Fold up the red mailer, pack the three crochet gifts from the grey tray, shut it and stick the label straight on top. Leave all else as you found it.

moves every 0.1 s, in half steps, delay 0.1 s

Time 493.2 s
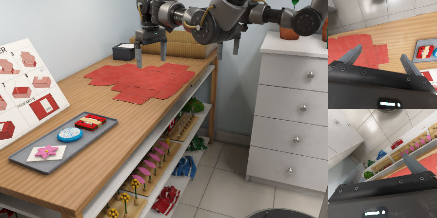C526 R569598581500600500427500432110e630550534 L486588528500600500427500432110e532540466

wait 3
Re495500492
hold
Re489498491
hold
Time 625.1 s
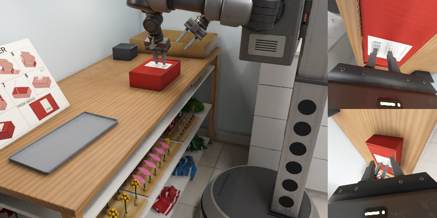C526 R519593623435575489574559468049e585514684 L494610599514594531409500540028e480524519

R508466555504512461540 L500514500
R507470544505510467539
R503478532503508475500
R500488518502504486500
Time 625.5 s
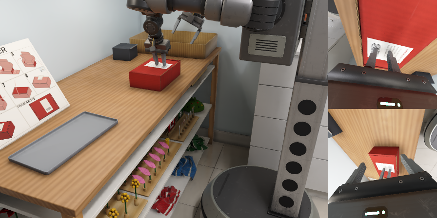C526 R521587633454589495584541464107e587499680 L494611599513594532408499540028e480526519

R501496508
Re499490494
hold
hold
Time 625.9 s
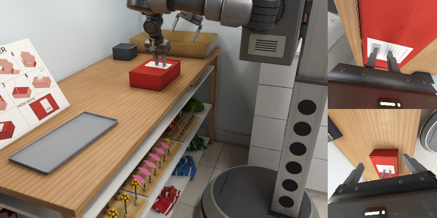C526 R521586635458591496585538463110e587496678 L494611599513594532408499540028e480526519

R498500500
hold
hold
R498502502
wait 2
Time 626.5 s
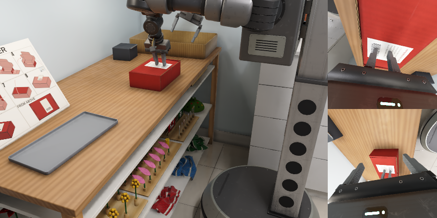C526 R521586635458591496585538463110e587495678 L494611599513594532408499540028e480526519

hold
L500490500
L500470496500500500540
L495440476500498500540
L490422449500500500540
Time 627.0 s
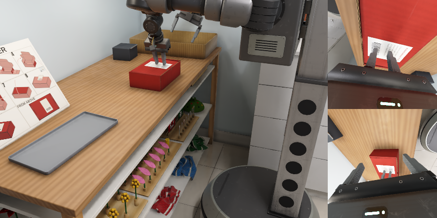C526 R520586635458591496585538463110e587495678 L494609599513594531409499540028e480524518

L486426421498500502540e488440425
L482444407499500506540
L479458394495500513540
L478462384494500517500
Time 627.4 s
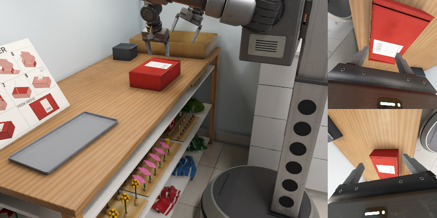C526 R520586635458591496585538463110e587496678 L491595585511594531408498540084e478514504

L478468384494500519500
L480472387494498519500e506462409
L482480405494498517500e510466428
L486484427495500513500
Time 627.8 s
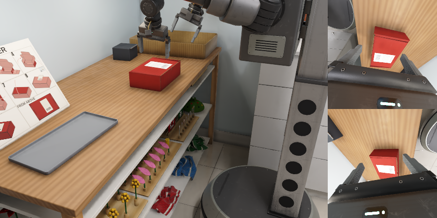C526 R520586635458591496585538463110e587495678 L487588562499596528409487539109e477506484

L492492461497500506500
hold
hold
hold
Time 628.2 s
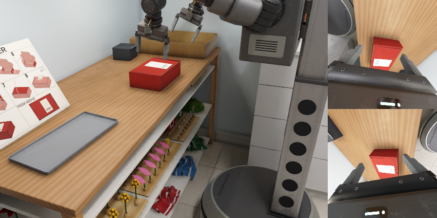C526 R520586635458591496585538463110e587495678 L485586552493596526410482539109e479503476

hold
hold
hold
hold
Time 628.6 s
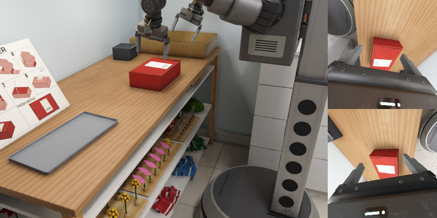C526 R520586635458591496585538463110e587495678 L485586552493596526410483539109e479503477

hold
hold
hold
hold
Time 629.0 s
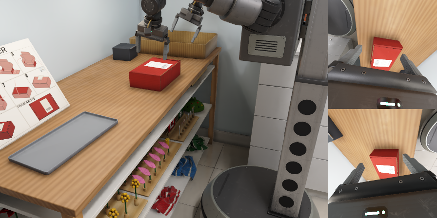C526 R520586635458591496585538463110e587495678 L485586553493596526410483539109e479503477

hold
hold
hold
hold
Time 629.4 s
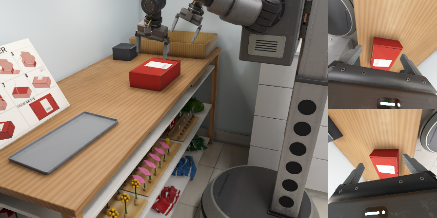C526 R520586635458591496585538463110e587495678 L485586552493596526410483539109e479503477

done
